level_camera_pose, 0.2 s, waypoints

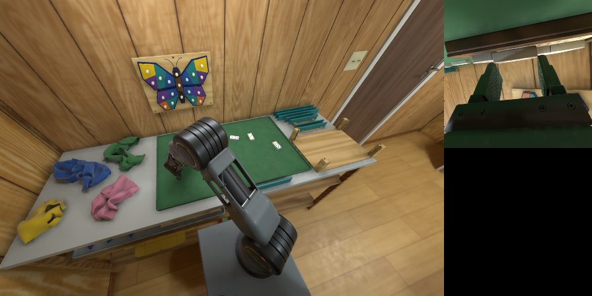R -182 631 516, 9 59 80, -99 0 12, 56. Base. Camera 689, 0 75 67, 100 0 0
R455658379509559580401500512056 B500500500

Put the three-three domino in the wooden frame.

R455658379509559580401500512046
